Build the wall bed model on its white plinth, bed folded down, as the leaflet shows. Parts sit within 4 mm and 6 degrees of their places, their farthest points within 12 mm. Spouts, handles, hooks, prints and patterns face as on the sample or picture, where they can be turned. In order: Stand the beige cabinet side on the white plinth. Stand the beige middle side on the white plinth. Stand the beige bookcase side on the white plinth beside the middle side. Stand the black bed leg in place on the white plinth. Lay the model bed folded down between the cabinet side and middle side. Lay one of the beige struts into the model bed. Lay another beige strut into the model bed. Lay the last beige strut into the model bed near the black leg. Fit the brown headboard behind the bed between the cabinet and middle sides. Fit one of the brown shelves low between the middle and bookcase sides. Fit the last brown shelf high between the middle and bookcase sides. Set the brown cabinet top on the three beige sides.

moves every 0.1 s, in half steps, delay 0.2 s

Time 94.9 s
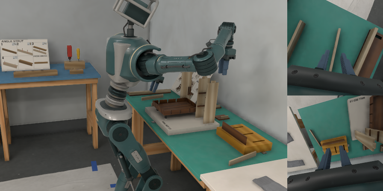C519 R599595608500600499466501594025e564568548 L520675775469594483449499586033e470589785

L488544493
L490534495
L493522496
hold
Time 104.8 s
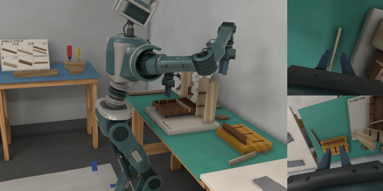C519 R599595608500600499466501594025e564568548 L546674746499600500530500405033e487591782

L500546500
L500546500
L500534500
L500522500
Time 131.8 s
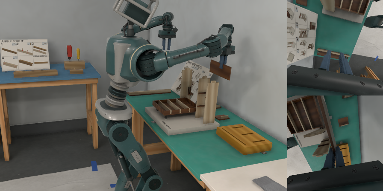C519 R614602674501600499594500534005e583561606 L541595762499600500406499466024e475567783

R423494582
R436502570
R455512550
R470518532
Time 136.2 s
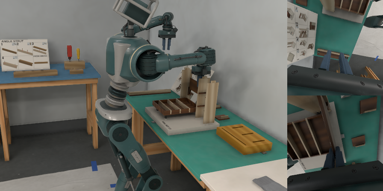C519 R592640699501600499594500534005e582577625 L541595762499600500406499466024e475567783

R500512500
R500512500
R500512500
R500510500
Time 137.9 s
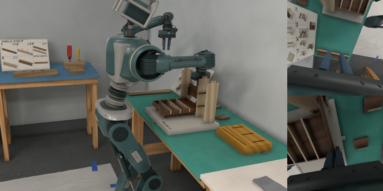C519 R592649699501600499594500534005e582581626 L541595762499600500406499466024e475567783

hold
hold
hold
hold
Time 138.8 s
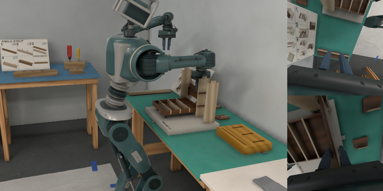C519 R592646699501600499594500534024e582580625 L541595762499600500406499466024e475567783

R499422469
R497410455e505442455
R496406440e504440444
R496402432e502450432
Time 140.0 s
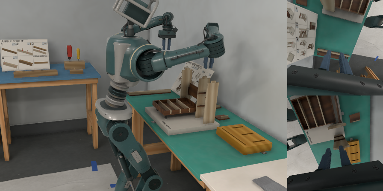C519 R594600658501600500594499534024e581558588 L541595762499600500406499466024e475567783

R526488379e465512406
R515488378e457512409
R507490381e455518414
R501492393
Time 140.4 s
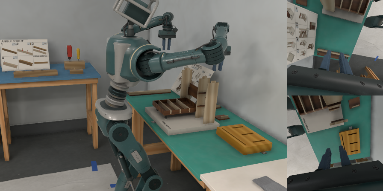C519 R600597633500600500594500534024e575561567 L541595762499600500406499466024e475567783

R497492409
R495494435
R495496458
R498498480
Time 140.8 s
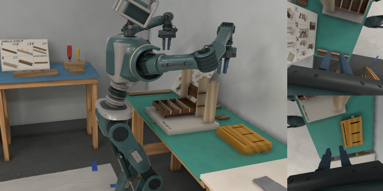C519 R600595611500600500594500533024e566565551 L541595762499600500406499466024e475567783

hold
hold
hold
B499500496
B496501485
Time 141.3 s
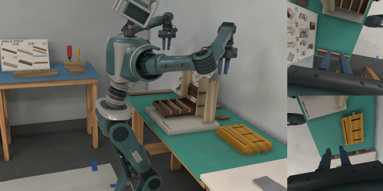C519 R599595607500600499594500534024e563567548 L541595762499600500406499466024e475567783

B491503470
B486505455
B482507442
B480508433
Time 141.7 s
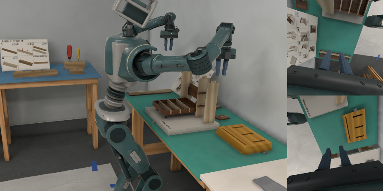C519 R594595600500600499596500528024e557567544 L545595758499600500404499472024e479567783

B479508429
B479508428
B480508431
B482507438
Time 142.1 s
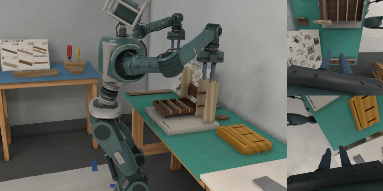C519 R573595578500600499600500508024e527567531 L556595743499600500400499491024e495567781

B485506448
B489504462
B493503478
B497501490
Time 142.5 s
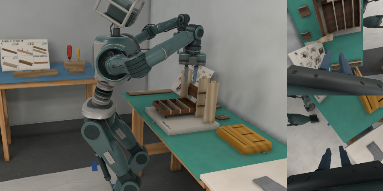C519 R551595563500600499600500491024e496567524 L563595728499600500400499509024e511567775

B498501488
B495501474
B492503457
B489504443
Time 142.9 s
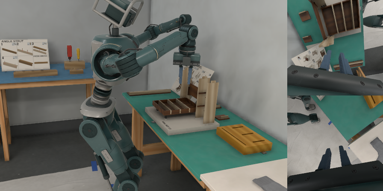C519 R546595560500600499599500486024e487567523 L565595724499600500401499513024e515567774

B487505434
B486505429
B486505429
B487505432
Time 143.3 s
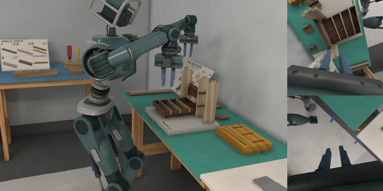C519 R520595547500600499594500467024e454567523 L571595703499600501406499533024e533567762

B488505439
B490504450
B493502464
B497501481
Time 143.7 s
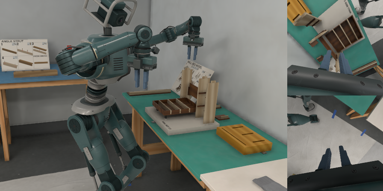C519 R497595540500600499588500452024e431567526 L574595686499600501412499548024e545567751

B499501491
B499502486
B497505471
B495508454
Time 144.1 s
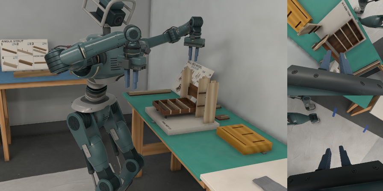C519 R489595538499600499585500447024e420567529 L574595680499600501415499553024e550567745

B494510442
B493511433
B493512429
B493512429
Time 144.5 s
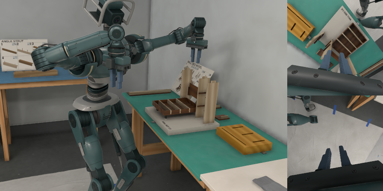C519 R468595538499600500575500433024e398567541 L576595663499600501425499566024e563567731

B494511433
B495510441
B495508452
B496506466
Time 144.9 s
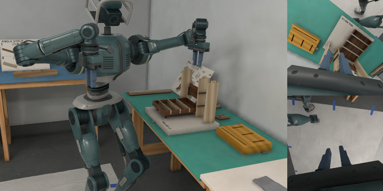C519 R446595541499600500561500421024e380567554 L574595645499600501438499579024e572567716

B498503482
hold
hold
hold
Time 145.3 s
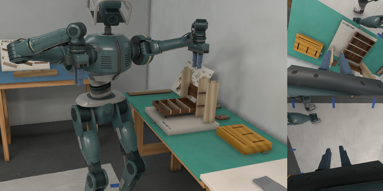C519 R435595544499600500554500416024e369567565 L572595636500600501445499584024e578567705

hold
hold
L502502501500500500540
L508510506500498500540
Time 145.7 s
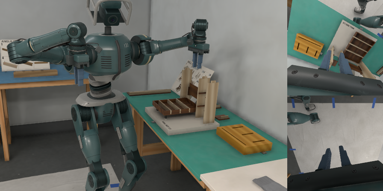C519 R436595543499600500555500416024e369567564 L572595636499600501445499584024e578567706

L518520511502494499540
L534532523501490498532
L549544535501486498500
L565550549503480497500
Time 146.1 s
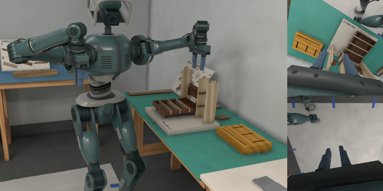C519 R436595544499600500555500416024e369567565 L575597638500600502443499582052e578568707

L579550559505476494500
L586542568505472494500
L590534575506470494500
L591528577506468494500
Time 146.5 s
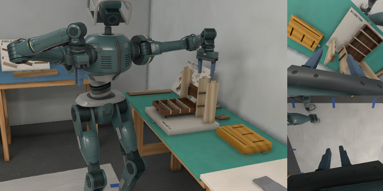C519 R436595543499600500555500416024e369567565 L590608649502600504431499572070e577574716

L589526579508466493500
L585528580508468493500
L579534580508468493500
L567546582507466496500
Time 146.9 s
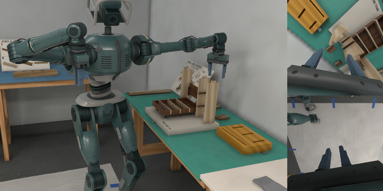C519 R436595544499600500555500416024e369567565 L609614665505599510416499554070e574578724

L554556582509466495500
L540568584509466495500
L528578584509466495500
L522584585510466497500
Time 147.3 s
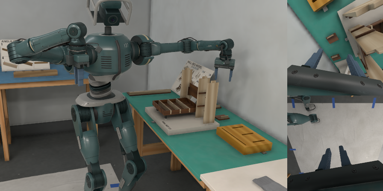C519 R436595544499600500555500416024e369567565 L622624683505598518405499532070e572581729

L522584585510468497500
L522584585508468500500
L520584584508466500500
L520584584508466500500
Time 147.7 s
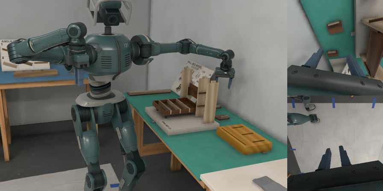C519 R436595543499600500555500416024e369567565 L627642702501597525400499507070e569583735

L519584582509466501500
L518580578509470501500
L515576569508474500500
L510564553506480500500e517510468
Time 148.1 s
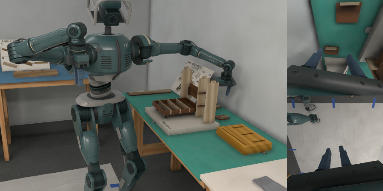C519 R436595544499600500555500416024e369567565 L631660720493595531402499482070e570584734

L505550538504486499500e517510468
L505532522
L500522513500498500500
hold
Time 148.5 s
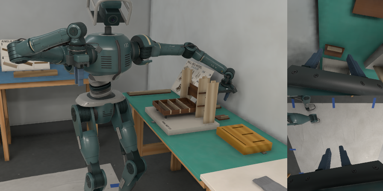C519 R436595543499600500555500416024e369567565 L633672730489594534405500469070e573587726

L500502500
hold
hold
L499506502
L497514505
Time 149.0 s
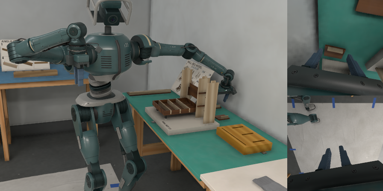C519 R436595544499600500555500416024e369567565 L633674731489594533405500469070e574588725

L496526507
L495536510
L493540512
L494538514
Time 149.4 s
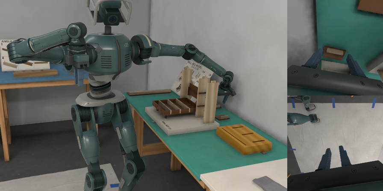C519 R436595544499600500555500416024e369567565 L633678732489594533405500469070e574589724

L495530510
L498520507
hold
hold
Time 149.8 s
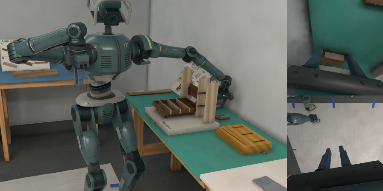C519 R436595544499600500555500416024e369567565 L631686735489594533405500469070e575592721

L500500500
L500500500500500500496
hold
hold
L500500500500500500496
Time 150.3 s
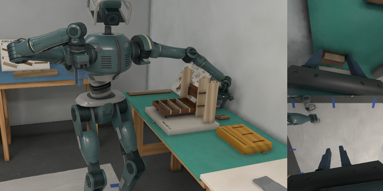C519 R436595544499600500555500416024e369567565 L631686735489594533405500469070e575593721

hold
L500500500500500500496
hold
L500500500500500500496
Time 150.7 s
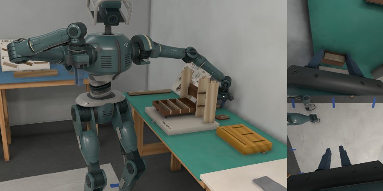C519 R436595544499600500555500416024e369567565 L632686735489594533405500469059e575593721

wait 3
L500500500500500500496
hold
hold
L498492501
L498480499500502500500
L492460494500506500500
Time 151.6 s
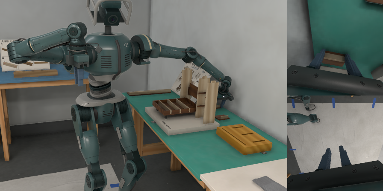C519 R436595544499600500555500416024e369567565 L631686735489594533405500469057e575593721

L482444489500510500500
L469424482501518502500
L459410475501526502500
L450400467500530500500e439486586
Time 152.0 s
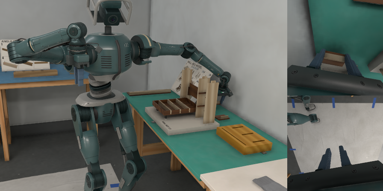C519 R436595543499600500555500416024e369567565 L629677733491594534403500475057e572587729

L445398465500534500500e439498575
L443396465500536500500e445502561
L443398463501534502500e455500545
L437408459501532502500e462500535
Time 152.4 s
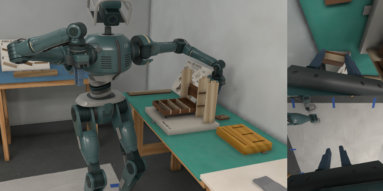C519 R436595544499600500555500416024e369567565 L618656726500594535400501498057e560584747

L431422454501530502500e474500523
L421442449501524504500
Re500500500 L413462441501518504500e490484507
L404480433501514502500e496472501
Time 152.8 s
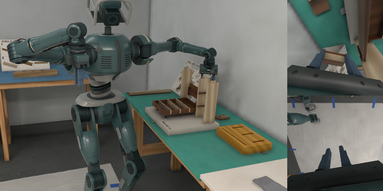C519 R436595544499600500555500416024e369567565 L605637717508594534402501520057e551584755

L397494429501512502500e508468491
L394502428499510504500e518478484
L394504428499508504500e530496476
L398506427499510504500
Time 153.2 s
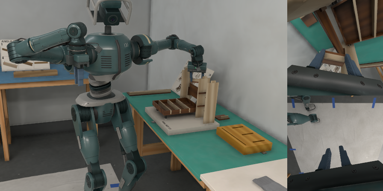C519 R436595544499600500555500416024e369566565 L585633704512593534405501530057e550580756

L406508426499514504500
L425518425499522504500
L447530422501532504500
L475544420501544504500
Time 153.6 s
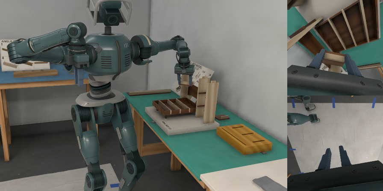C519 R436595544499600500555500416024e369567565 L565634689514594532408501539057e558580748

L501554420501556502500
L515560420501562502500
L521562420501564502500
L526558429498558501500
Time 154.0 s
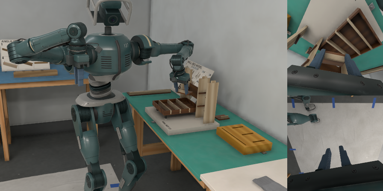C519 R436595543499600500555500416024e369567565 L561643672523594526427499568057e571584731

L530550443498550501500
L530536461500536500500
L529526479500524500500
L525514492498512501500
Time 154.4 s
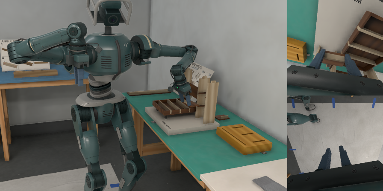C519 R436595544499600500555500416024e369567565 L567655658530594515459499591057e575589720

L518506503
L509500503500500500500
L502500501
hold
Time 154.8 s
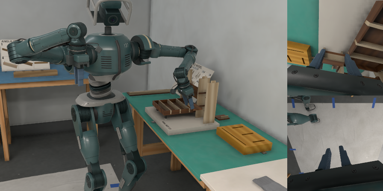C519 R436595544499600500555500416024e369567565 L571658657531594512466499594057e575590721

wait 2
L502500499
L502500501
L505502503
L507502504
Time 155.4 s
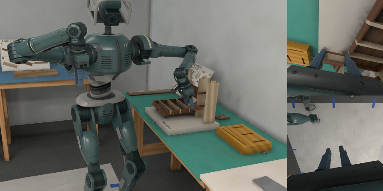C519 R436595543499600500555500416024e369567565 L572658657531594513466499594057e575590721

L511502503
L511500503
L511500503
L510500505
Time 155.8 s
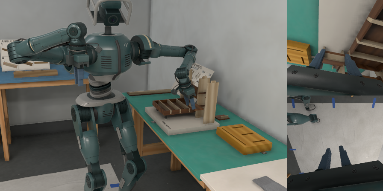C519 R436595544499600500555500416024e369567565 L573658658531594513466499594057e575589722

L510500505498500501500
L511500503
L511500503
L509500503
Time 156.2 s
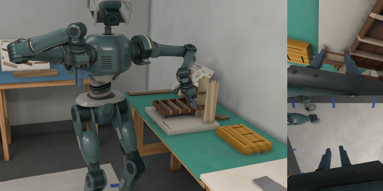C519 R436595544499600500555500416024e369567565 L576658659531594512466499594057e574589723

L510500505
L512500505
L512500505
L511500503
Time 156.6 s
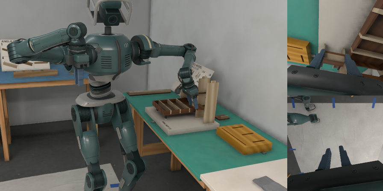C519 R436595544499600500555500416024e369567565 L578658660531594512466500594057e574588725

L509500503
L510500505
L512500505
L511500503
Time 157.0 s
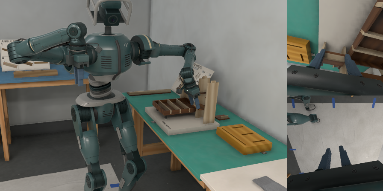C519 R436595543499600500555500416024e369567565 L580658660531594512466499594057e573588726

L509500503
L509500503
L512500505
L512500505
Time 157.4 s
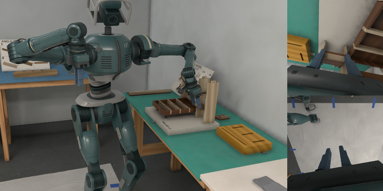C519 R436595543499600500555500416024e369567565 L582658661531594512466499594057e573587727

L509502503
L505504503
L502504501
L500504500
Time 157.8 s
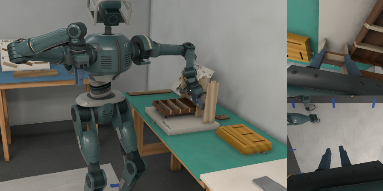C519 R436595544499600500555500416024e369567565 L585659662531594512466499594057e572587728

hold
hold
hold
L499502498501500502510
L499502498501500502509
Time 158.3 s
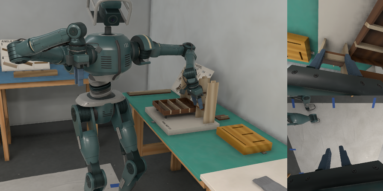C519 R436595544499600500555500416024e369567565 L585659662531594512466499594057e573587728

hold
hold
hold
L496498499
L491498497
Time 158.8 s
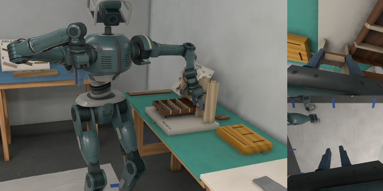C519 R436595544499600500555500416024e369567565 L585659662531594513466499594066e573587727

L486498494
L486498494
L489500497
L493500498
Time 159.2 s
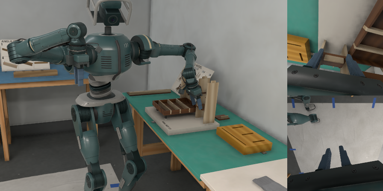C519 R436595543499600500555500416024e369567565 L582659661531594513466499594066e573588726

hold
hold
L500500500500500500496
hold
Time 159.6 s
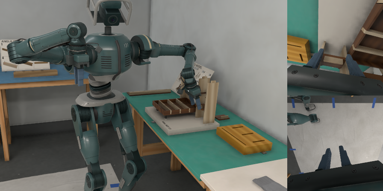C519 R436595544499600500555500416024e369567565 L581659661531594513466499594066e573588726

L500500500500500500496
hold
L500500500500500500496
hold
